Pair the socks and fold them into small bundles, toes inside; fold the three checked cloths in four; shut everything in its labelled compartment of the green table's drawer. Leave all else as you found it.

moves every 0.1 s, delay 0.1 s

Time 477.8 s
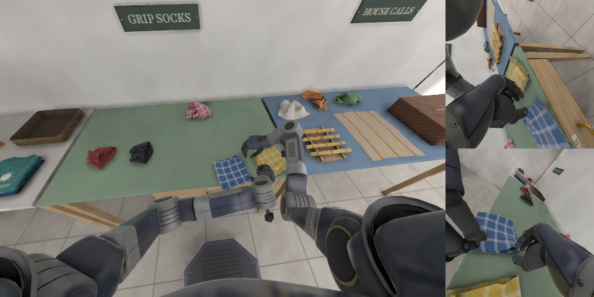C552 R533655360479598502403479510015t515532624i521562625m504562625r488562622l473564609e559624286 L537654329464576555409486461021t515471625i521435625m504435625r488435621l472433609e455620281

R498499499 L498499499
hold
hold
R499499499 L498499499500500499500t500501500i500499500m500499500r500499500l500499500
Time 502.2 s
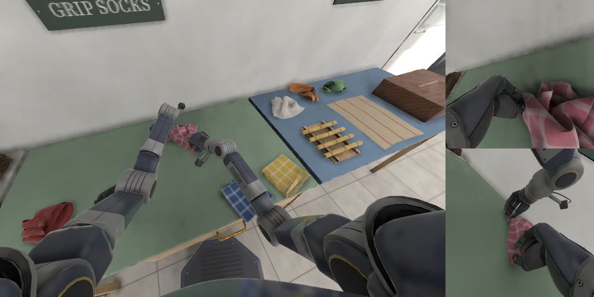C552 R464647367469591529434458561012t515533624i521560625m504560626r488561622l473563609e541629275 L423649389500600500585500448000t515461625i522451625m504450626r488448621l472449609e436605297

Lt500492499r500504500
Lt501490497i499506498m501505498
Lt503478491i498512495m501508496
L499500498500501500500t504467483i497518491m501511494
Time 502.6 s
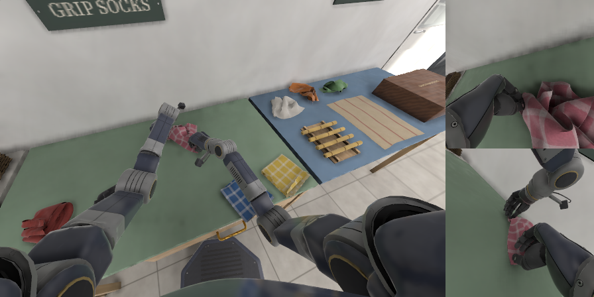C552 R464647367469591529434457561012t515534625i521560625m504560626r488561622l473563609e541629275 L423649389500600500585500448000t514460626i522451625m504450627r487453622l472451609e436605297

L499497497501502501500t505466482i497519491m501512494
Rt499499500 L497492497501504502500m502508495
L496488496501505502500t506472485
L496488495502505502500
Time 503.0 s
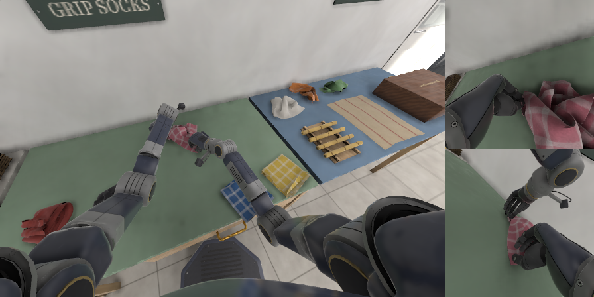C552 R464647367469591529434458561011t515534625i521560625m504560626r488561622l473563609e541629274 L422647389498600501584502445000t514453623i522451625m506454625r488453622l472451609e435607295

L496489495502505503500m498508495e491505493
L495489494502506503500
L495489493502506503500
Rt500498500 L495490492502506503500t500503501i499500500m497496500r500496500l500496500
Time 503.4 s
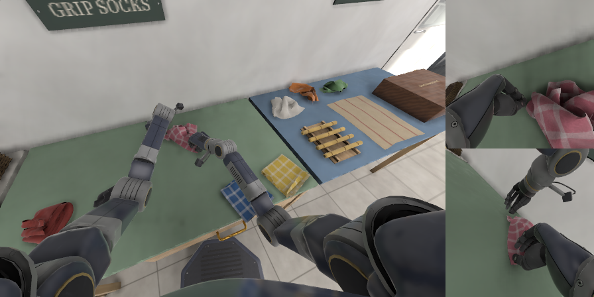C552 R464647367469591529434458561011t515534624i521560625m504560626r488561622l473563609e541629274 L420643387495600504579507438000t515454624i522450626m507454625r488453622l472451609e432610291

L495491492502507502500
L496493493502506502500t500502500
L497495494501504502500t501495498i499506498m499499500
Lt501496498m499499500
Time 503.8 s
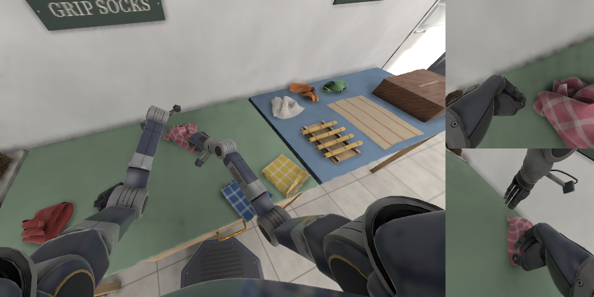C552 R464647367469591529434458561012t515533624i521560625m504560626r488561622l473563609e541629274 L418639384492599508572511432000t515454624i522447626m504452625r488449622l472447609e429614287

L500498498t501500499i500504499m499498501
Lt500503500i500502499m499497501
hold
Lt500501500
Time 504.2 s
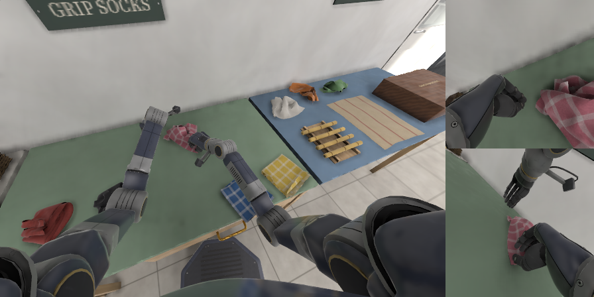C552 R464647367469591529434458561012t515533624i521560625m504560626r488561622l473563609e541629274 L417638383491599508571512430000t514454623i522448626m503452625r488449622l472447609e429614286

hold
L501499500
L502499500t502498499m500501500
L502499500501500500500
